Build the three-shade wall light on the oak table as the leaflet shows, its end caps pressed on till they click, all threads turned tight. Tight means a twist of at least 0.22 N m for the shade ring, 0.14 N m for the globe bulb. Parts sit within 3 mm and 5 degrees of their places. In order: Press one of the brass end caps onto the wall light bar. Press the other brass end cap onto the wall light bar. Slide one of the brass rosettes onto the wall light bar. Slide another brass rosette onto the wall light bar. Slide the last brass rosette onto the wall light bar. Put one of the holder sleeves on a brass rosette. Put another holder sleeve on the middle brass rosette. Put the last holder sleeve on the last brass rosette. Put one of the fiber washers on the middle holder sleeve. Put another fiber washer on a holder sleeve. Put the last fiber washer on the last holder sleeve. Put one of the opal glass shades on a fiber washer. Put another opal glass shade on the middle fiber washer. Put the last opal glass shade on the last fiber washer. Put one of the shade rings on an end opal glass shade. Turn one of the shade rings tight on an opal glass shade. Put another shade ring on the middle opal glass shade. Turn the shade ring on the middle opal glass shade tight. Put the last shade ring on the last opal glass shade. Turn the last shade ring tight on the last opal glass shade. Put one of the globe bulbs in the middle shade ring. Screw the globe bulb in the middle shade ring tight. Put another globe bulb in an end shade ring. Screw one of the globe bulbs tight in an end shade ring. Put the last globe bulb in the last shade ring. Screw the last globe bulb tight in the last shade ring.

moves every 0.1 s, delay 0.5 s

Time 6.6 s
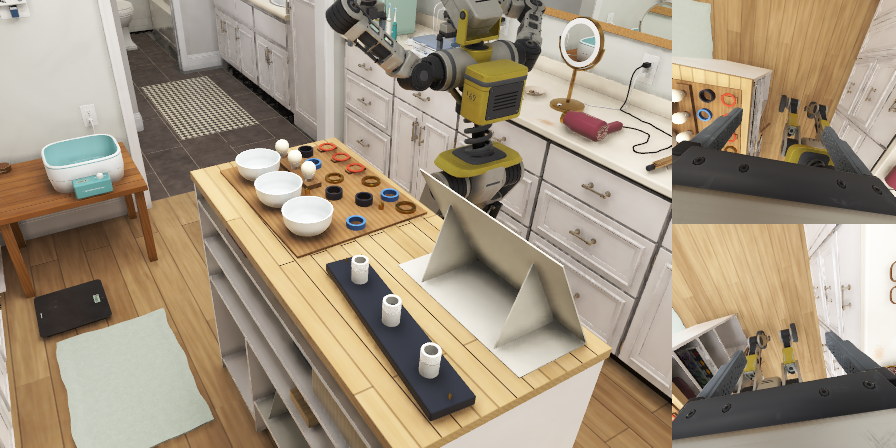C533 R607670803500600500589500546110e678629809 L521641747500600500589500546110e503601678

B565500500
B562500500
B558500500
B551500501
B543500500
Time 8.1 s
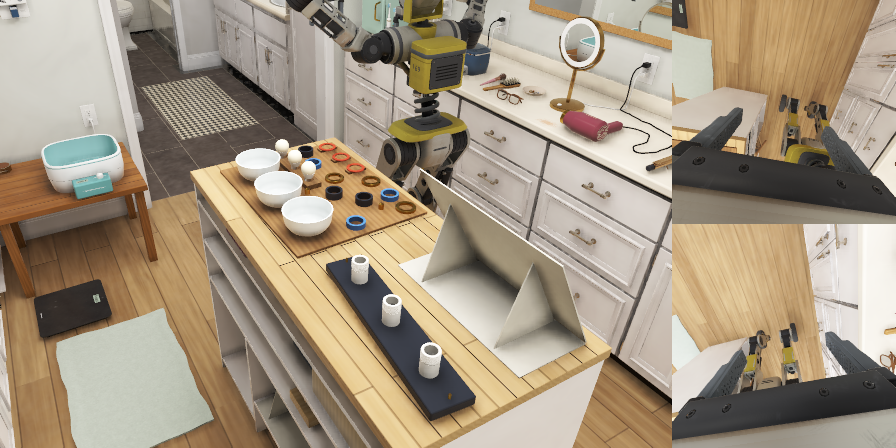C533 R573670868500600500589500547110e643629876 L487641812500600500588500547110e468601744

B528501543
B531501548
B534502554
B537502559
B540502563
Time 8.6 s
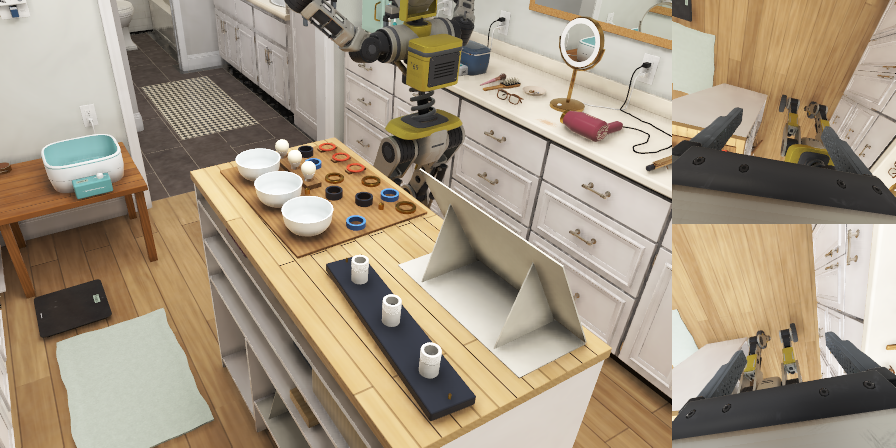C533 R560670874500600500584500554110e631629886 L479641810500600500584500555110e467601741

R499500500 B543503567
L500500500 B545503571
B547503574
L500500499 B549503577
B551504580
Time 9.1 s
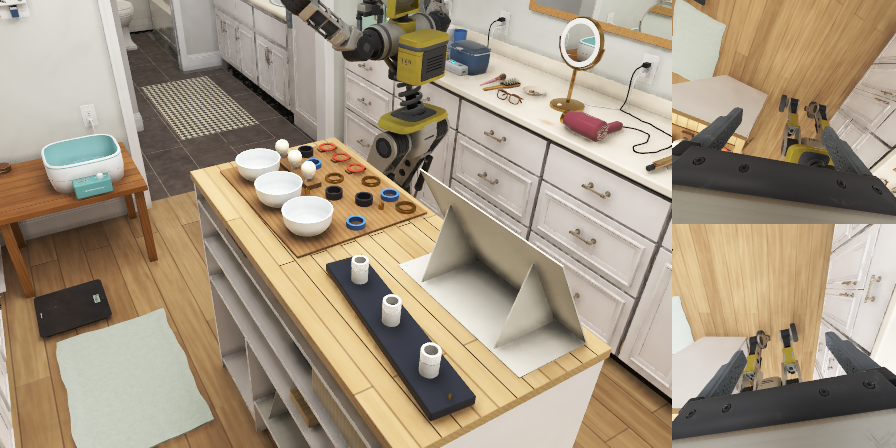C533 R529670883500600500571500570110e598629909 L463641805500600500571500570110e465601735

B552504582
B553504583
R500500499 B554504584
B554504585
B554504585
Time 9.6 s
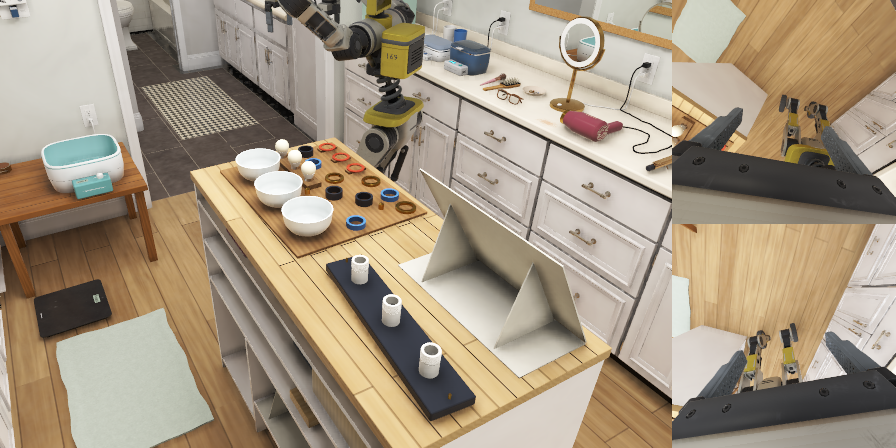C533 R484670886500600500549500587110e545629929 L443641792500600500549500587110e464601726

B553504584
B553504583
B552504582
B551504580
B549504577
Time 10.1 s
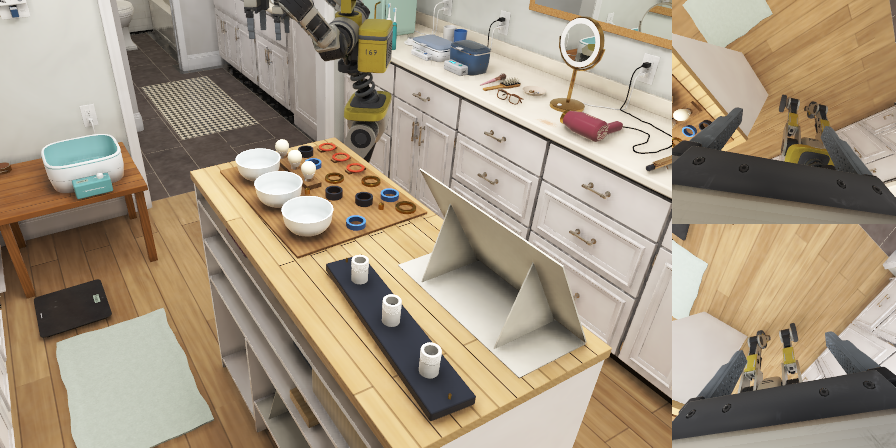C533 R435670874500600500519500598110e479629934 L425641772500600500519500598110e466601715

B548503574
B545503571
B543503568
B540503564
B538502559
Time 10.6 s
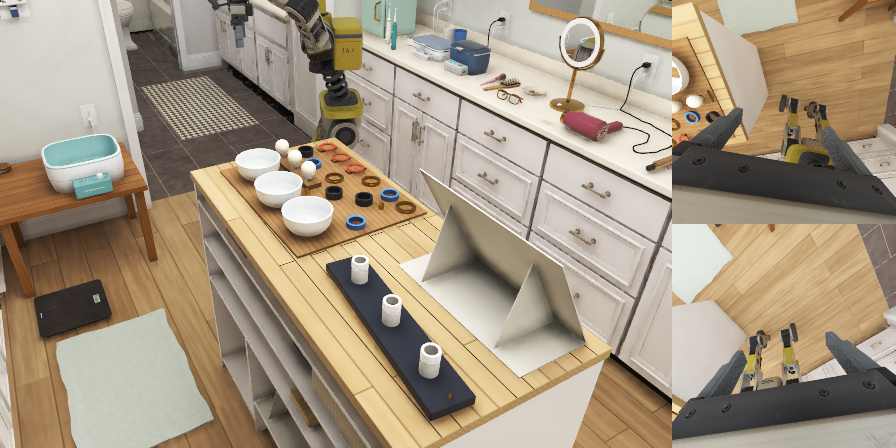C533 R393670847500600500488500599110e416629918 L415641747500600500488500599110e471601706

B534501554
R500500501 B531501549
B528501543
L500500500 B524501537
B520501532
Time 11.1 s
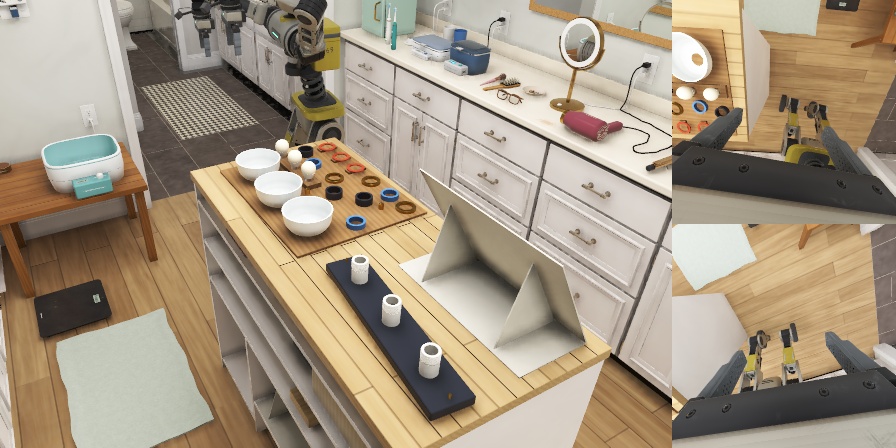C533 R366670815500600500463500593110e369629889 L413641725500600500463500593110e478601699

B516500526
B512500519
R500500501 L500500501 B508500513
L500500501 B504500507
hold
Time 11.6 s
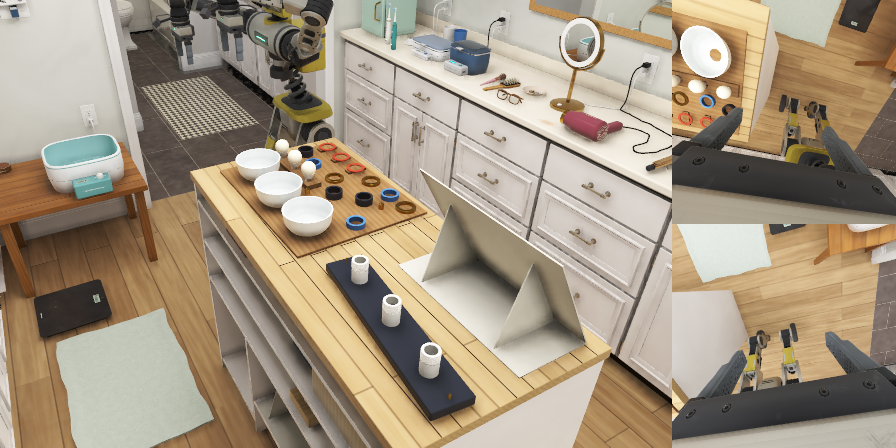C533 R352670792500600500448500585110e342629864 L414641710500600500448500585110e483601696

hold
R500500501
hold
hold
hold
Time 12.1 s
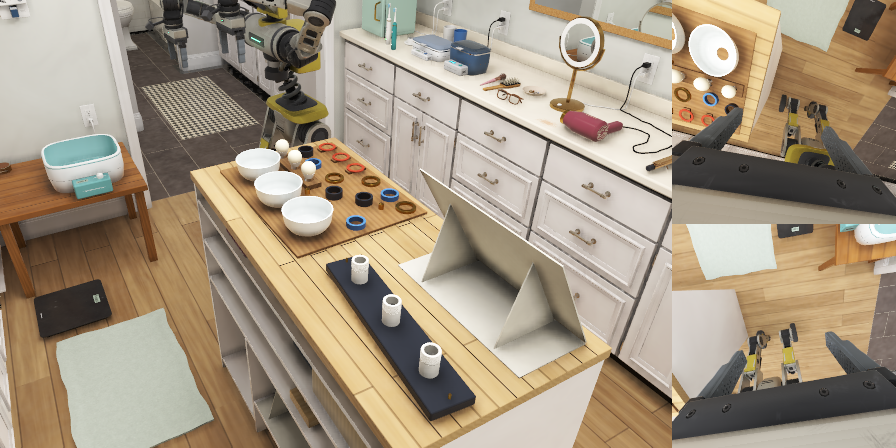C533 R349670784500600500443500582110e333629853 L415641706500600500443500582110e485601695

B502500500
B508500500
B516500500
B525500500
B533500500
B540500500
B546500499
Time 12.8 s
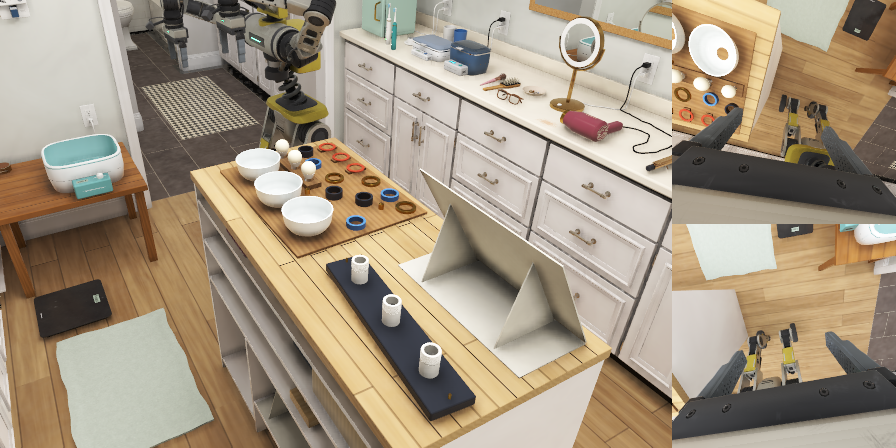C533 R349670785500600500444500583110e333629854 L415641706500600500443500582110e485601695

B551500499
B557500500
B561500500
B565500499
B568500499
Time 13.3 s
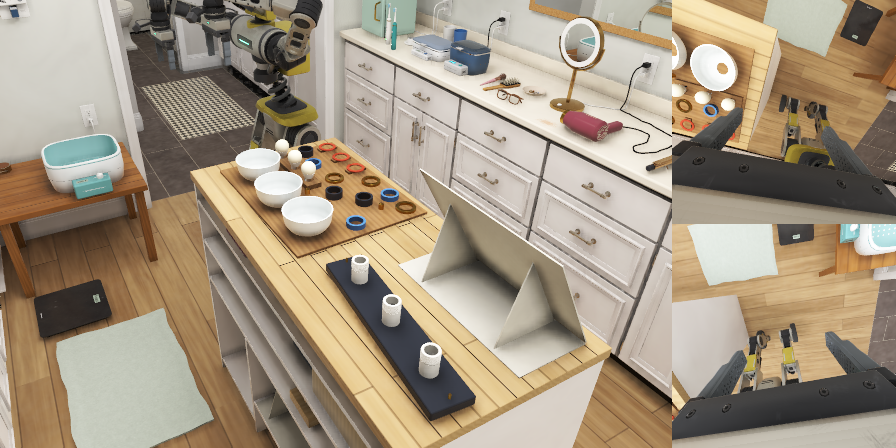C533 R337670777500600500444500583110e321629845 L403641698500600500443500582110e473601687

B570500500
B570500500
B570500499
B569500499
B567500500
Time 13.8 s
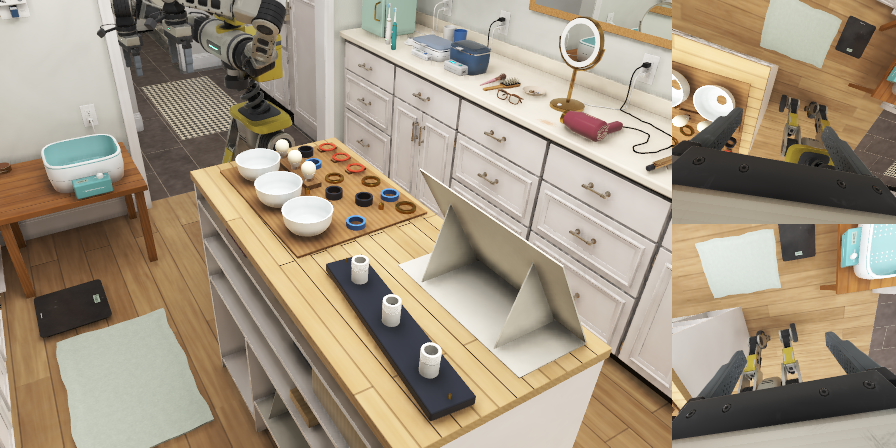C533 R311670759500600500444500583110e295629828 L377641680500600500443500582110e447601669

B564500500
B561500499
B556500499
B550500500
B544500500
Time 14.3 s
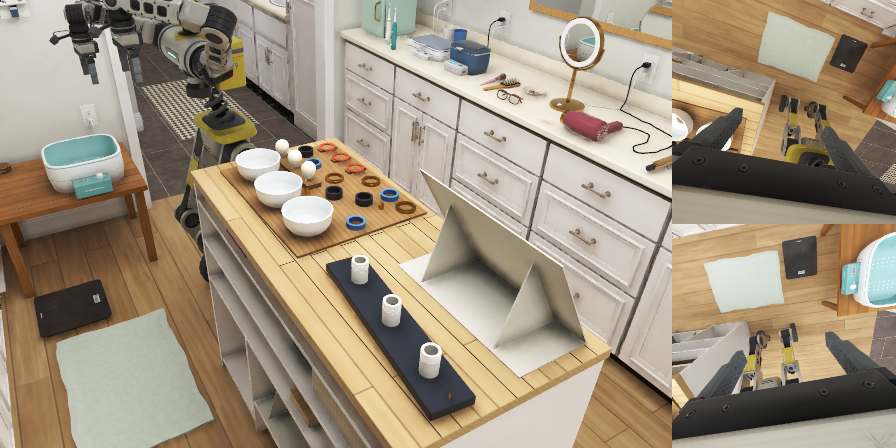C533 R279670737500600500444500583110e264629806 L345641659500600500443500582110e415601647

B538500500
B531500500
B523500500
B514500500
B506500500
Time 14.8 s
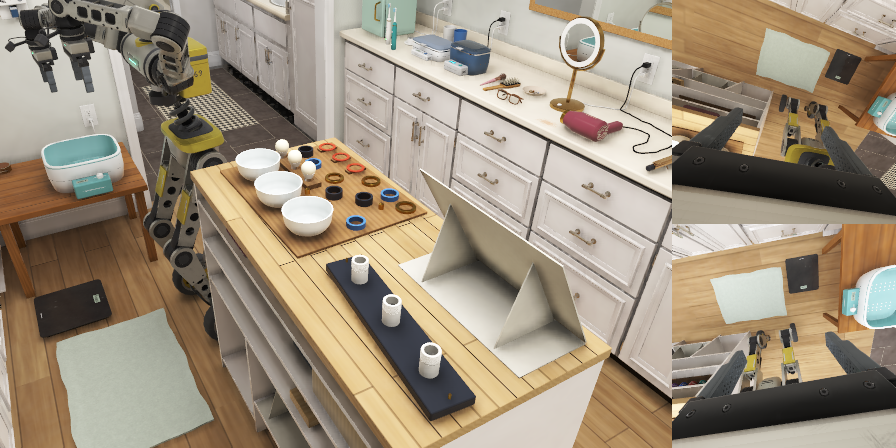C533 R253670719500600500444500583110e238629788 L318641640500600500444500583110e388601629

B503500502
B504500508
B508500516
B513500523
B517500530
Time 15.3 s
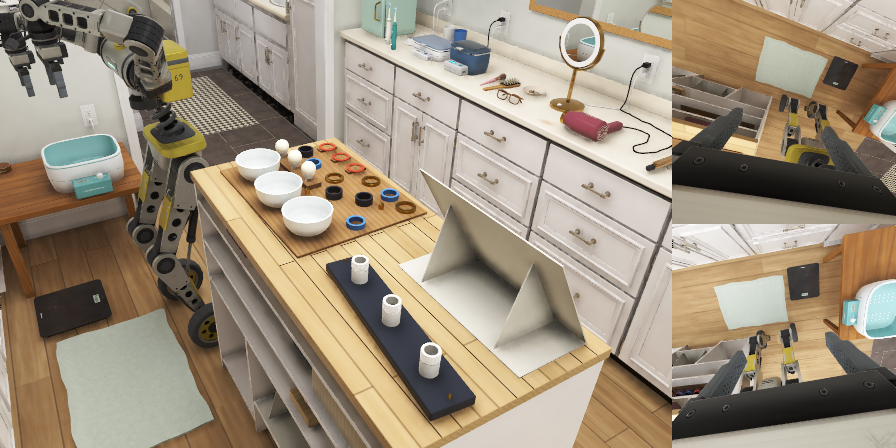C533 R240670711500600500444500583110e225629780 L305641632500600500444500583110e375601621

B521501537
R500500499 B524501543
L501500499 B527501549
B530501555
B533502560
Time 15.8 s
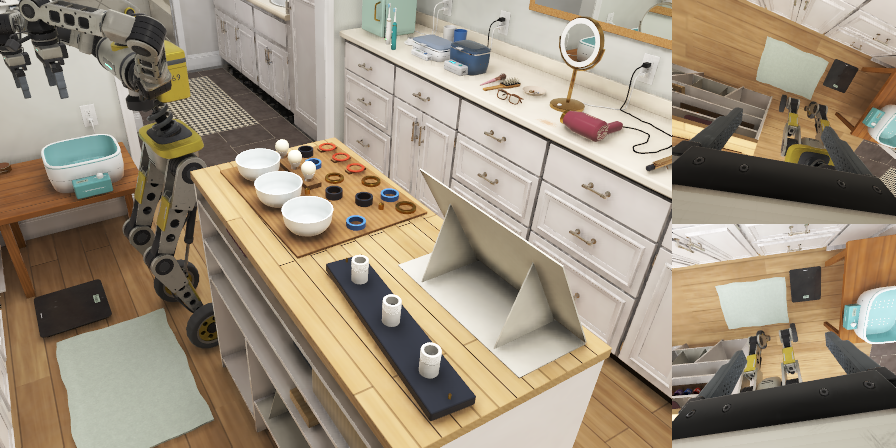C533 R238670705500600500441500580110e220629773 L307641629500600500440500580110e377601620

B536502565
B538503570
B540503574
R501500499 B541503576
B543503579
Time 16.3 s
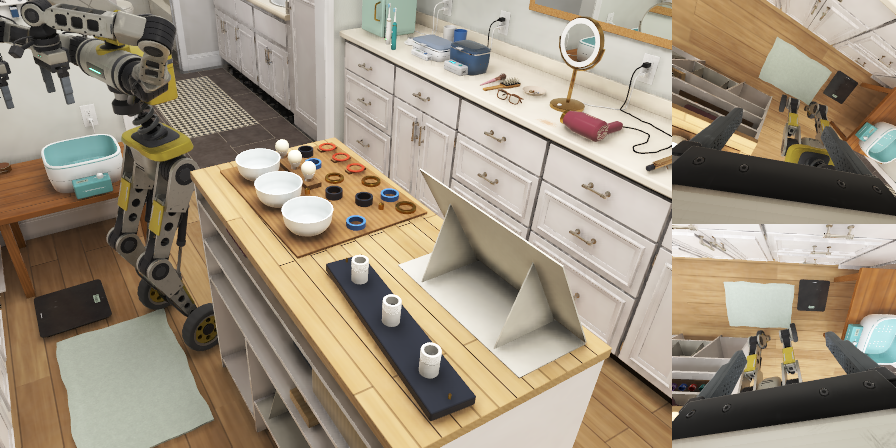C533 R233670680500600500428500569110e203629744 L314641617500600500427500569110e385601620

B544503581
B545503583
L501500500 B545504584
B546504584
B545503583
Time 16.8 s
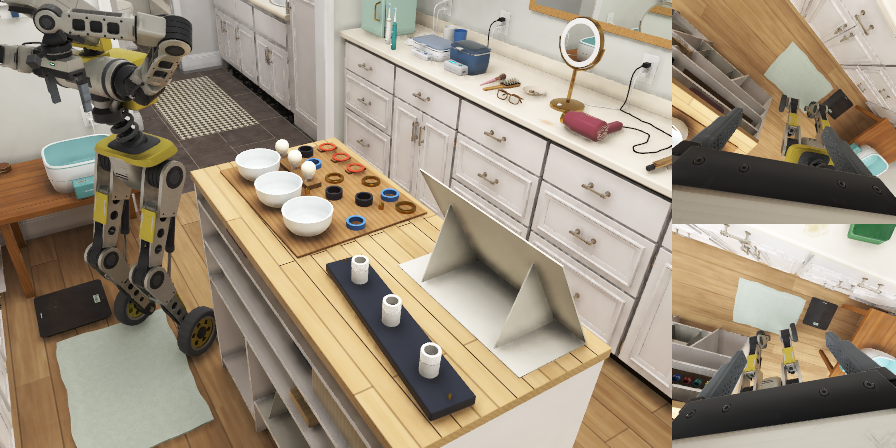C533 R234670639500600500412500547110e188629693 L329641600500600500412500547110e396601623

B545503582
B544503581
B543503578
B541503575
B539503572
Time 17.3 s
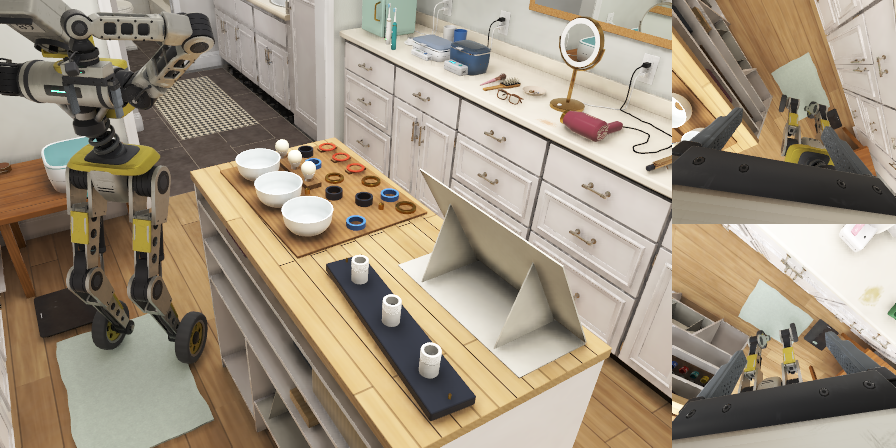C533 R249670595500600500402500518110e189629632 L351641587500600500401500517110e408601630

B537503569
B534502564
B532502558
L499500500 B529501553
R499500500 B526501547
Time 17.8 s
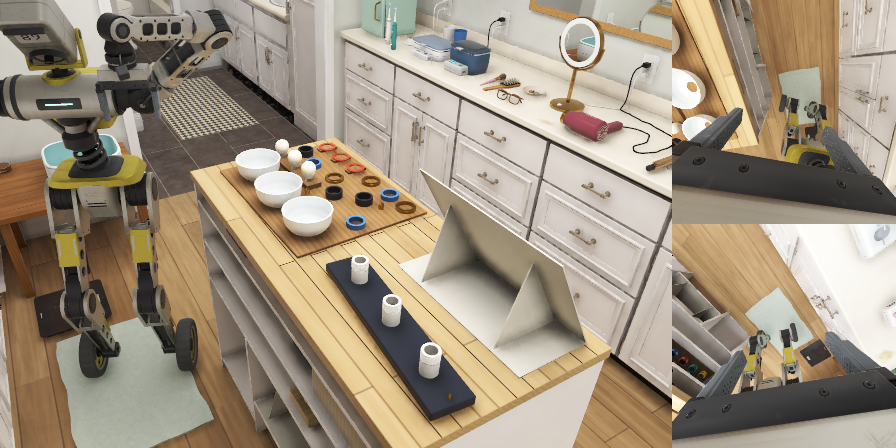C533 R275670558500600500401500487110e207629576 L375641582500600500401500487110e417601639

B522501541
B519501535
B515500528
B511500521
B507500514
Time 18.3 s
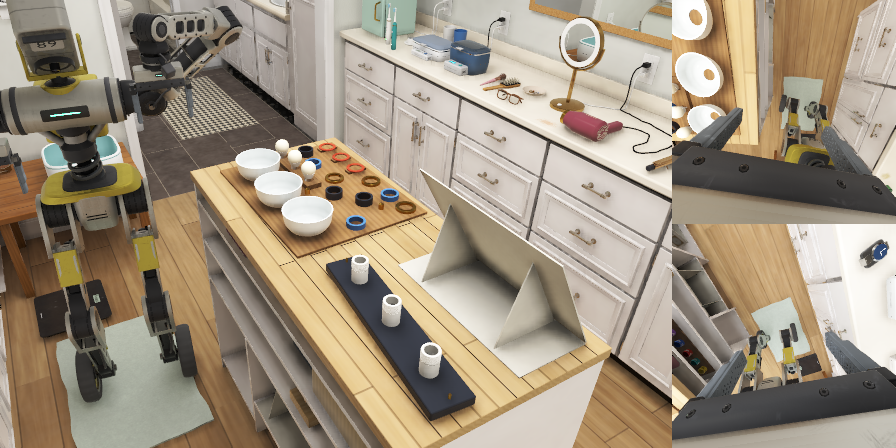C533 R303670537500600500407500464110e232629537 L394641583500600500407500464110e421601648

R499500501 L499500500 B504500507
B503500501
R499500500 B507500499
B514500500
B521500500
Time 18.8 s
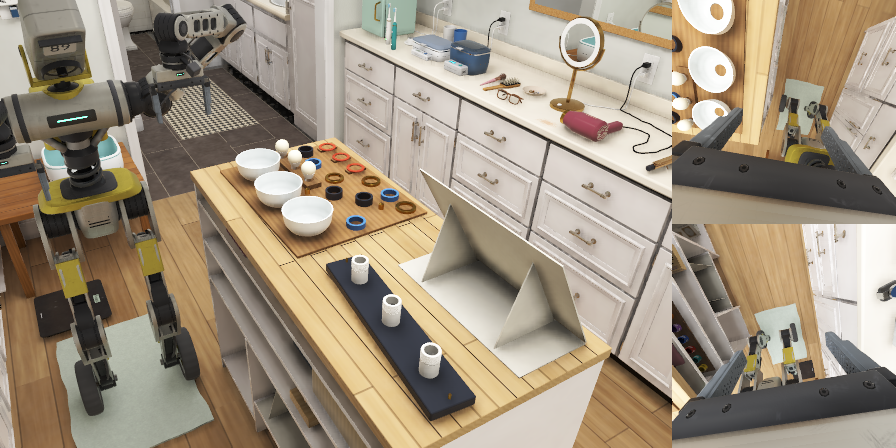C533 R319670528500600500412500453110e249629520 L404641585500600500412500453110e423601653

B528500500
B534500500
B540500500
B546500500
B551500500
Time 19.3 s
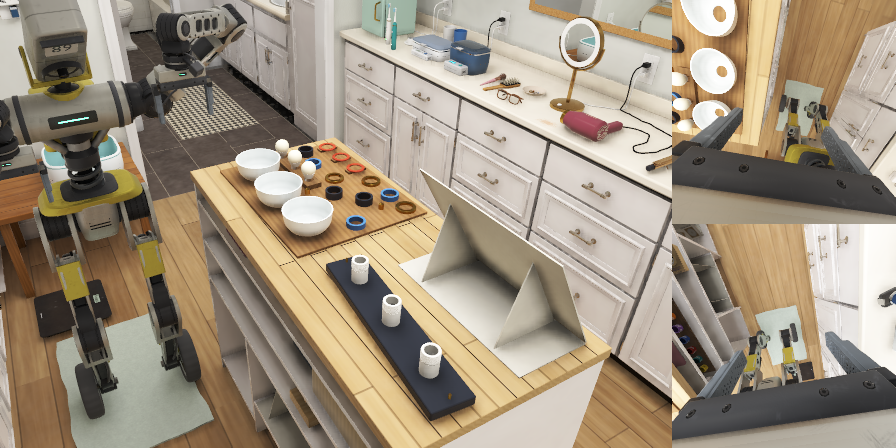C533 R321670525500600500412500452110e251629516 L406641583500600500412500452110e424601651

B555500500
B559500500
B563500499
B566500499
B568500500
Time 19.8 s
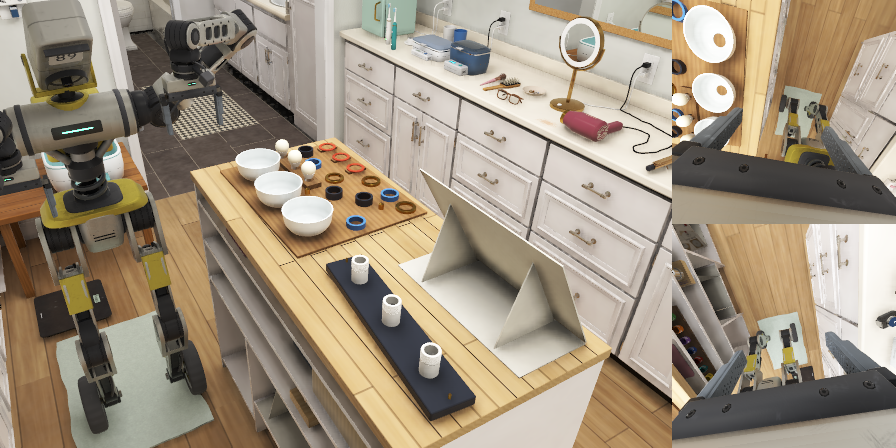C533 R331670508500600500412500452110e261629499 L415641566500600500412500452110e434601634

B570500500
B572500500
B573500499
B573500499
B572500500
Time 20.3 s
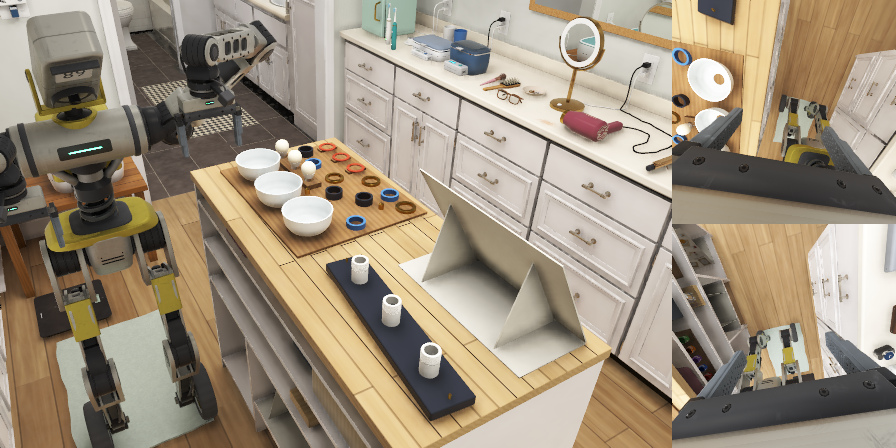C533 R346670479500600500412500452110e276629470 L431641536500600500412500452110e450601605

B570500500
B568500500
B566500499
B563500500
B560500500
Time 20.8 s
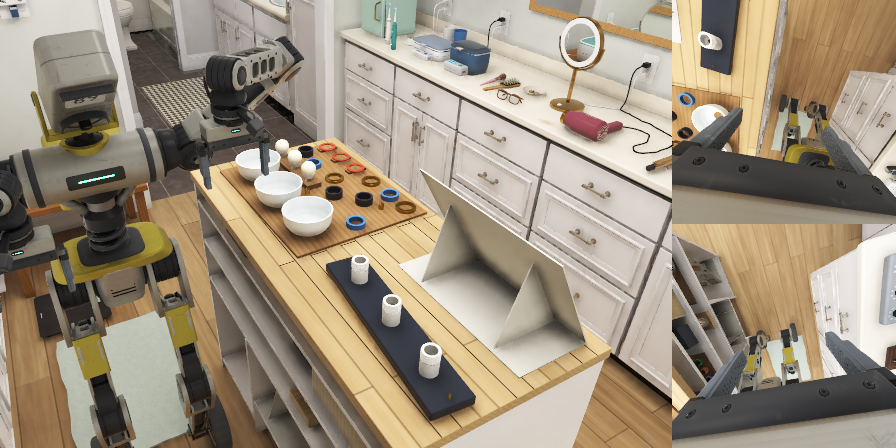C533 R365670444500600500412500453110e295629436 L450641502500600500412500452110e468601570

B556500500
B551500499
B545500499
B540500500
B534500500
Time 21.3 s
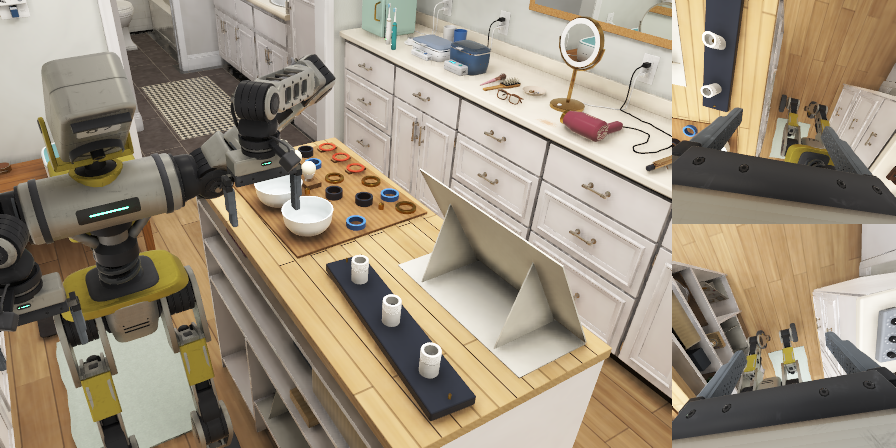C533 R383670412500600500412500453110e313629403 L468641469500600500412500452110e486601537

B528500500
B521500500
B515500500
B508500500
B503500502
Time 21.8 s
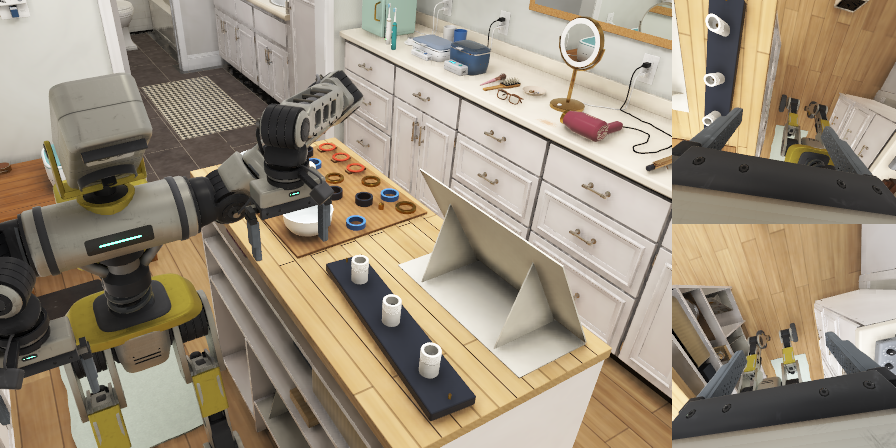C533 R395670388500600500412500453110e325629380 L480641445500600500412500452110e499601514

B500500511
B499500524
R501500500 L501500501 B500500537
B500500548
R501500500 B501500558
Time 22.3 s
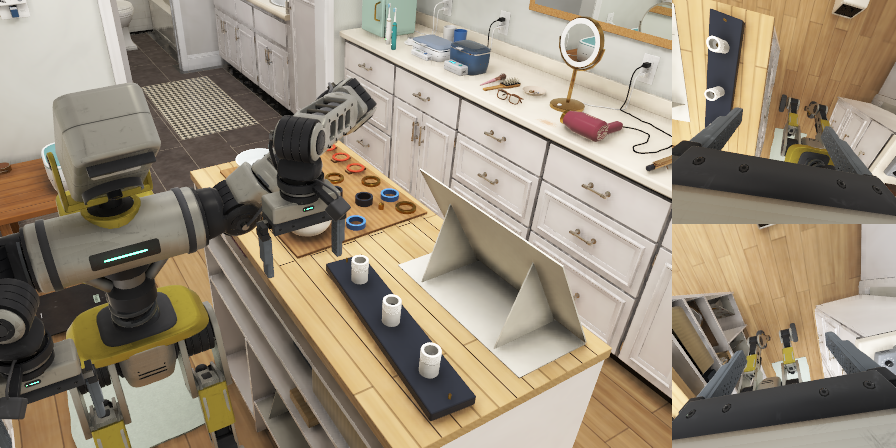C533 R401670379500600500412500453110e330629371 L486641436500600500412500452110e504601504

B500500566
B500500572
L500500501 B500500575
B500500575
R501500500 B500500573
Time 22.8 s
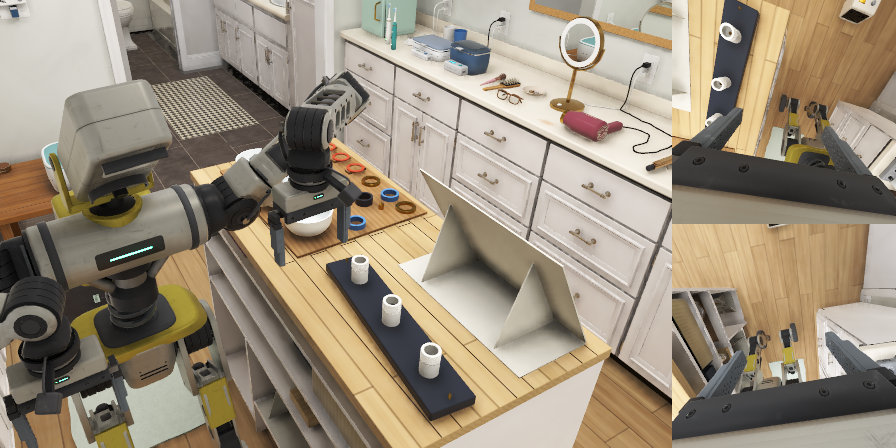C533 R411670380500600500417500444110e342629365 L489641446500600500418500443110e500601516

B500500569
R500500500 B500500563
B500500554
L500500499 B500500543
R499500499 B500500530
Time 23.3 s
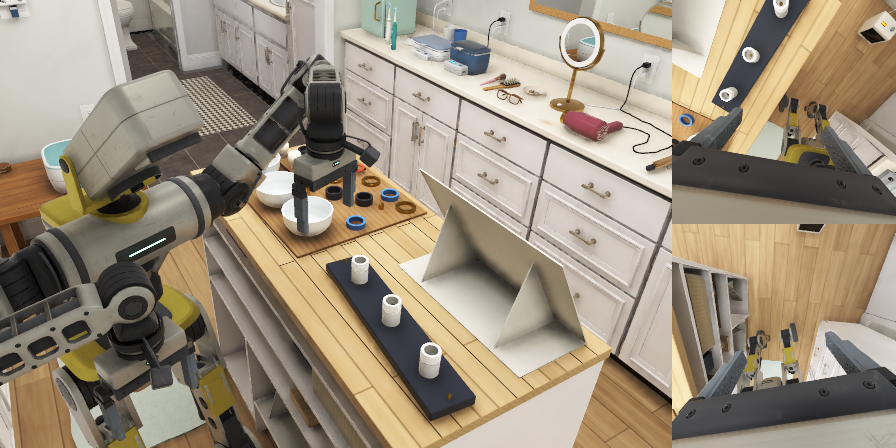C533 R436670389500600500435500424110e374629355 L494641473500600500436500423110e486601544

B500500517
R499500499 L500500499
hold
hold
hold
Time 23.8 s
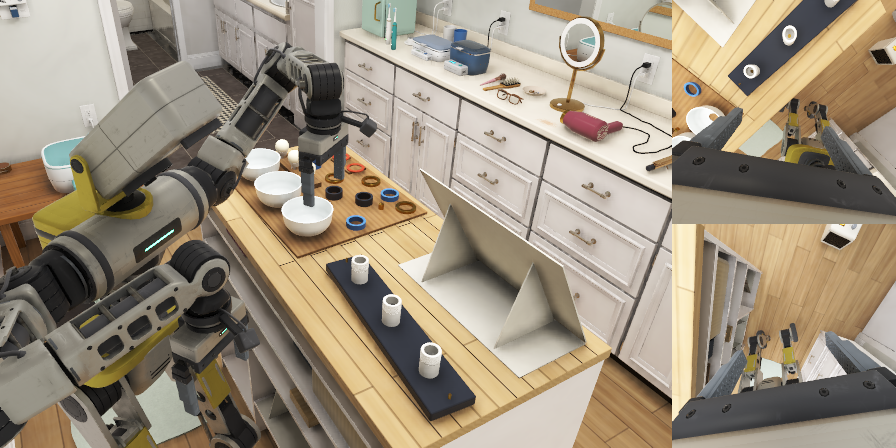C533 R455670400500600500454500411110e402629354 L492641496500600500454500411110e469601562

hold
L504507511500496499500
L508513520499492498500
L506510516499494499500e492506512
Le486490501
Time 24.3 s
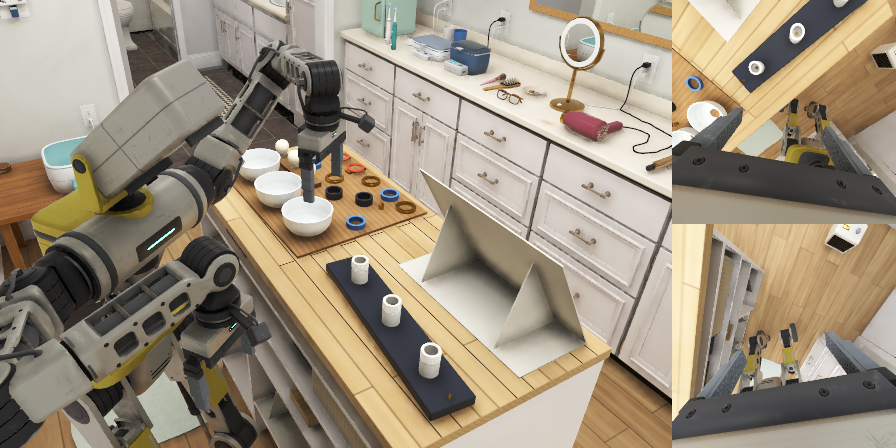C533 R457670402500600500457500410110e405629354 L492641498500600500457500410110e467601564

Le483483495
Le482482494
Le482482493
L501501502500499500460e482484493
L506510515500494499460e489501508
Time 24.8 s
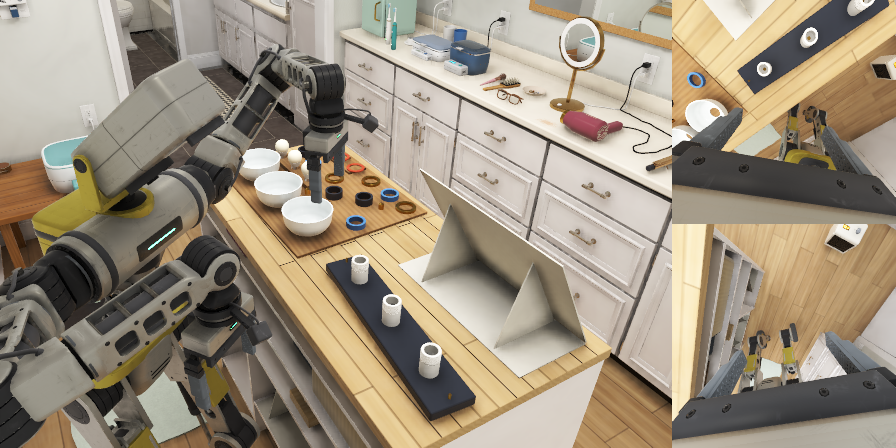C533 R457670402500600500457500410110e405630354 L494645504501600499464499407110e465604569

L513520532499487497460
L517527543499483496460
L517528545500483496465
L516527544500483496500
L517527544500482496500e489531524
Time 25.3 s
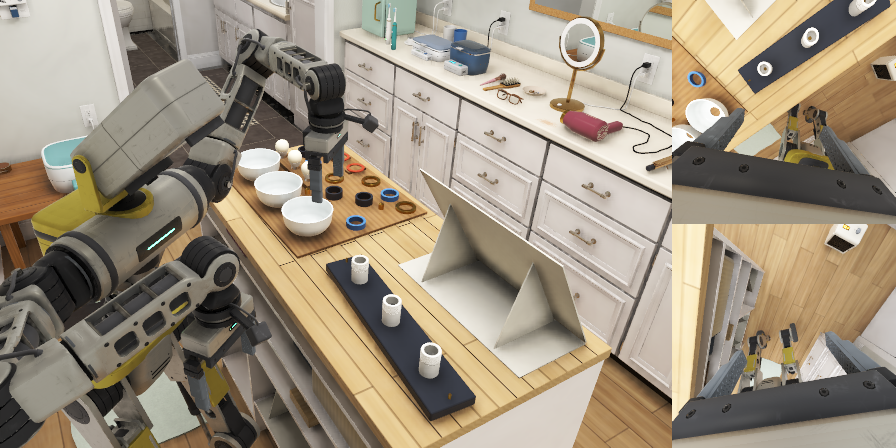C533 R457670402500600500457500410110e405629354 L495645505502600499466500406090e456595566

L517528545501482496500e486525519
L517528545501482496500e484517514
L517527545501482496500
L517527546502482496500
L517527546502482496500
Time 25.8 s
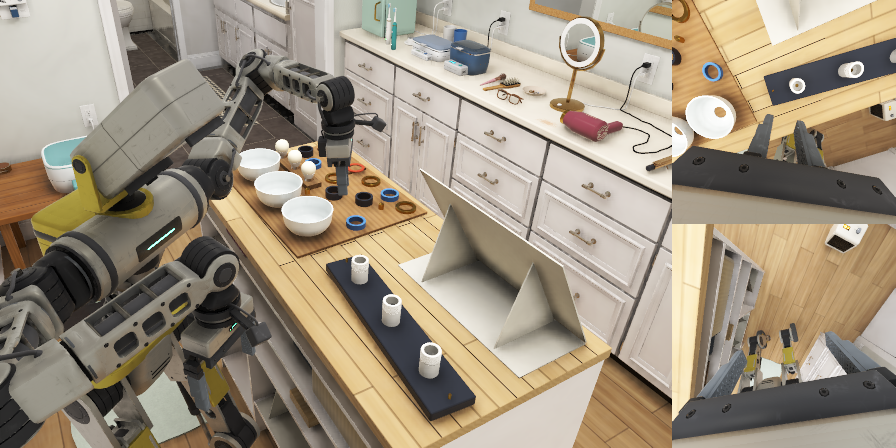C533 R457670402500600500457500410110e405629354 L503659528509600499496499400030e452611581

L517527546502482496500
L517527547503482496500
L517527547503482496500
L517527547503482496500
L517527546503482496500
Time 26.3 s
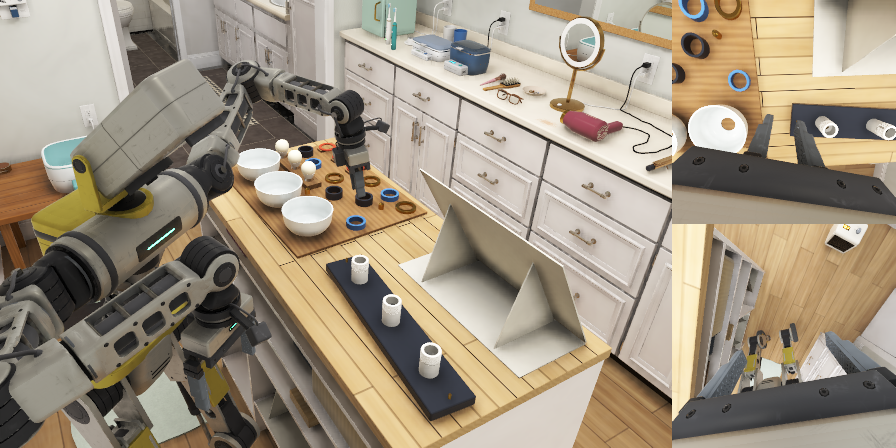C533 R457670402500600500457500410110e405629354 L512675552515599504528499404030e444619589

L516527546503482497500
L516527547503482497500
L516526545503483497500
L514524541503485497500
L511518532503488498500
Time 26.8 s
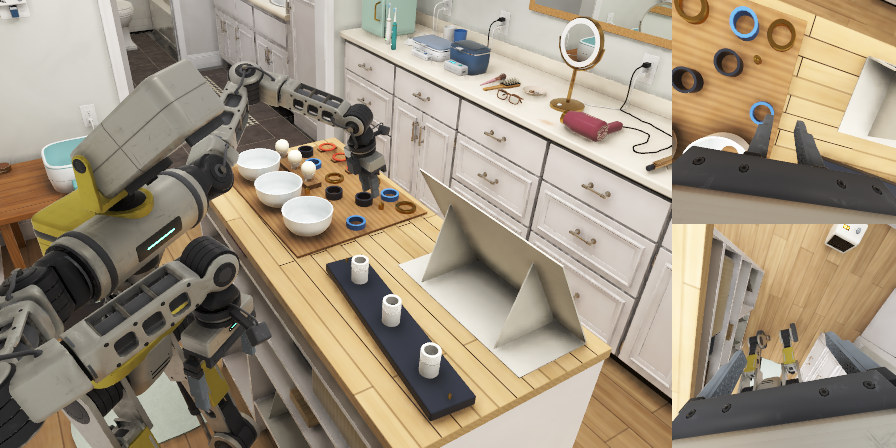C533 R457670402500600500457500410110e405630354 L522690576519597513558500419030e443620589

L508512522502491499500
L505506513502495499500
L501502505501498499500
hold
L500499500
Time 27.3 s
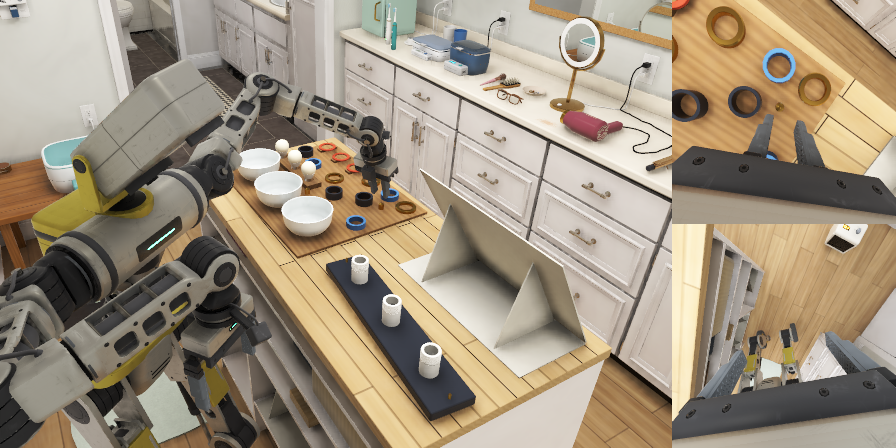C533 R457670402500600500457500410110e405629354 L529704599517596523580500440030e451627590

hold
hold
hold
L500510499
L500520499
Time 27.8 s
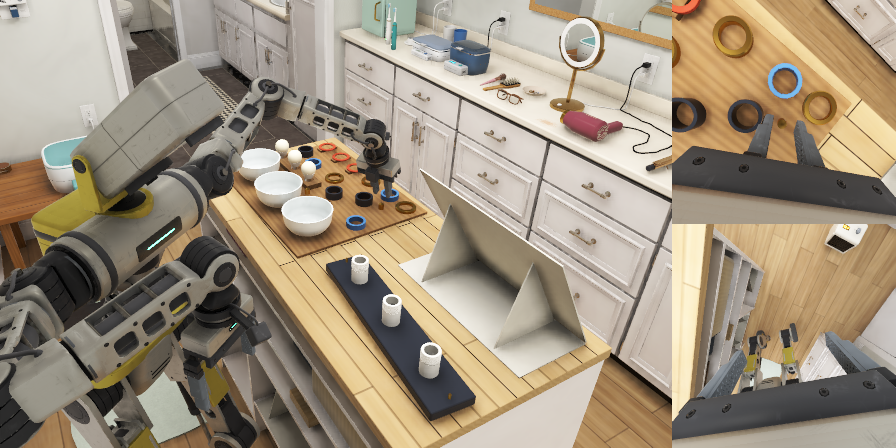C533 R457670402500600500457500410110e405629354 L531706604517595526584500445030e453630590

L500524499
L500521500
L500513500
L500504500
hold
L500500500500500500477
L500500500
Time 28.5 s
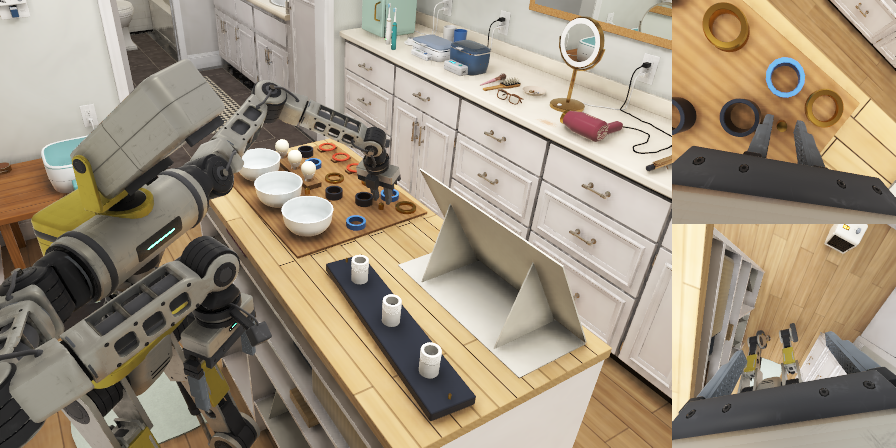C533 R457670402500600500457500410110e405629354 L531713604517595526584500445030e455633590

hold
hold
hold
hold
L499488497500501500500
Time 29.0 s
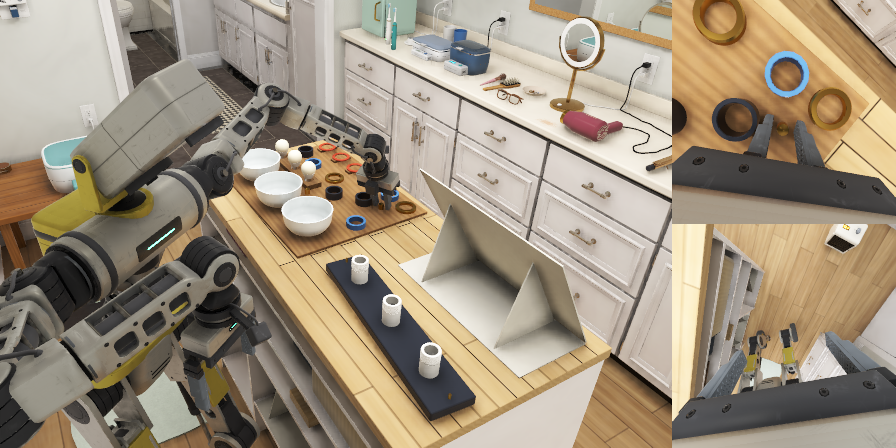C533 R457670402500600500457500410110e405629354 L531716604517595526584500445022e456634590

L497478491500502500500
L492476476500505500500
L488481461500508500500
L486485452500509500500
L486488448500510500500
L488490446500510501500
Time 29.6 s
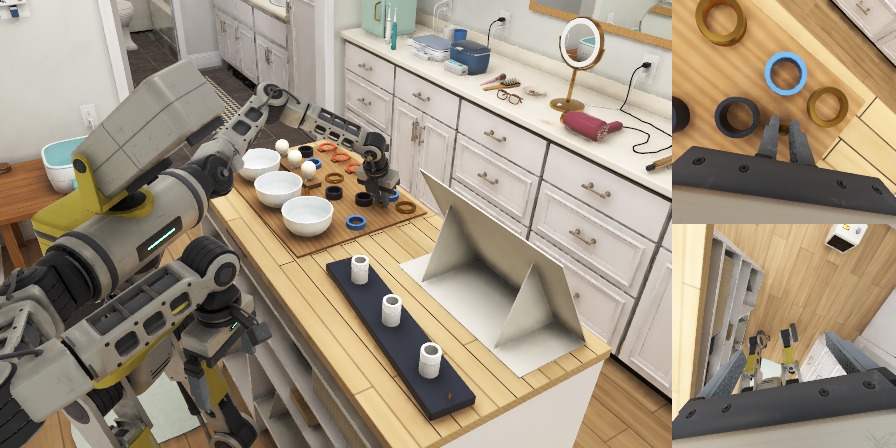C533 R457670402500600500457500410110e405629354 L531713603517595526583500444015e455633590

L490490446499511501500e501503501
L492490446499511500500
L493489445500511500500
L495489444500511501500
L497490445500511501500
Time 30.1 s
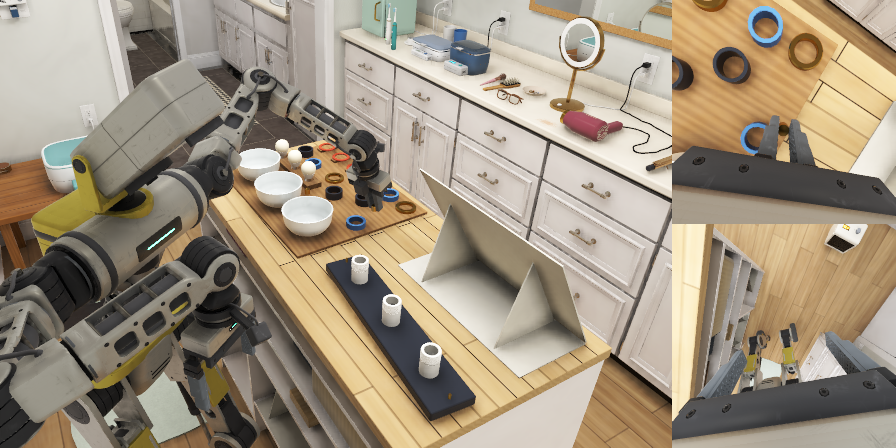C533 R457670402500600500457500410110e405629354 L524704579522595523573500432015e450624589

L499491450500510500500
L501492455499509500500
L502493454499509500500e538580477
L504494449500510500500e543568463
L506494444501512500500e544541456
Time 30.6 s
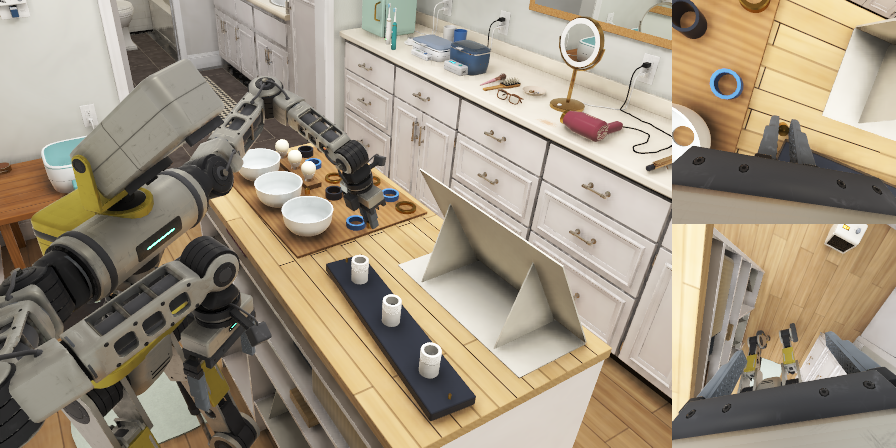C533 R457670402500600500457500410110e405629354 L520698549525595518558501418015e455629589

L507497443501512500500e539518458
L509499443500512500500e535504458
L511500444499512500500e530496461
L512500444499512500500e527490461
L514500445499511499500e524485462
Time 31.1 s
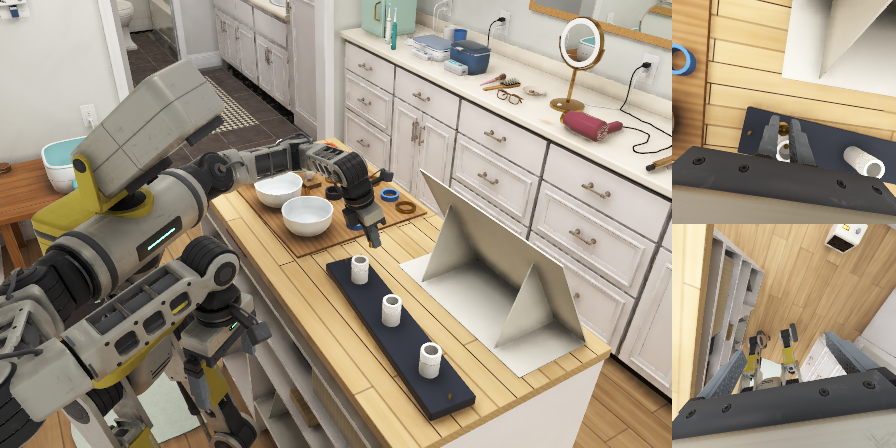C533 R457670402500600500457500410110e405629354 L521694522528595512541500409015e474663579

L516501446499511499500e521480462
L517501446499512500500e517485461
L518500446499512500500e514491456
L519500447499511500500
L521500447499511500500
